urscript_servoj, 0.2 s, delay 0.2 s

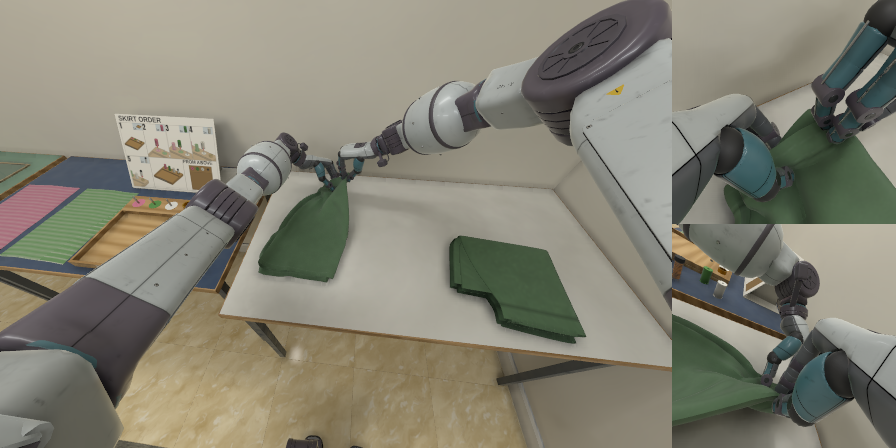R joints 124 10 -147 62 -151 -30 -100, 898 48 127, 9 22 -97, 36 90 24, 0, tips 20 42 154, 26 63 155, 6 62 155. L joints 85 11 -37 24 85 -71 -21, 921 97 46, -43 -51 -74, -86 49 16, 0, tips 22 -50 151, 30 -70 154, 6 -68 153. Torso joints 482. Base. Camera 192 9 662, 65 7 -76, 11 -99 0
servoj([2.1568, 0.1713, -2.5576, 1.0766, -2.6309, -0.5151, -1.7429]) # right
rq_move(255) # right
set_thumb([0.020, 0.042, 0.154]) # right
set_index([0.026, 0.063, 0.155]) # right
set_middle([0.006, 0.062, 0.155]) # right
servoj([1.4835, 0.1991, -0.6538, 0.4123, 1.4892, -1.2469, -0.3729]) # left
rq_move(255) # left
set_thumb([0.022, -0.050, 0.151]) # left
set_index([0.030, -0.070, 0.154]) # left
set_middle([0.006, -0.068, 0.153]) # left
set_torso([0.482])
set_base([0.000, 0.000, 0.0000])

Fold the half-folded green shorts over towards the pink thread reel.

servoj([2.1223, 0.2016, -2.5529, 1.0591, -2.6392, -0.5310, -1.7771]) # right
rq_move(254) # right
set_thumb([0.025, 0.073, 0.143]) # right
set_index([0.029, 0.043, 0.146]) # right
set_middle([0.007, 0.052, 0.149]) # right
servoj([1.4829, 0.2000, -0.6536, 0.4143, 1.4892, -1.2473, -0.3722]) # left
rq_move(254) # left
set_thumb([0.024, -0.069, 0.144]) # left
set_index([0.029, -0.055, 0.148]) # left
set_middle([0.006, -0.063, 0.151]) # left
